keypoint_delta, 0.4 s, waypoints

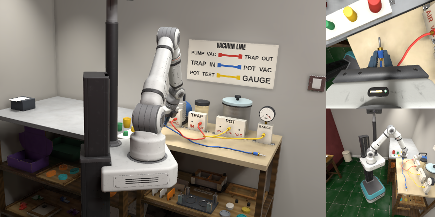R 25 567 1833, -28 92 26, 68 1 73, 16. Base. Camera 636, 1 25 97, 100 -4 0

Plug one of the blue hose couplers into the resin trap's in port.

R518486492543500543532500503 B500500500
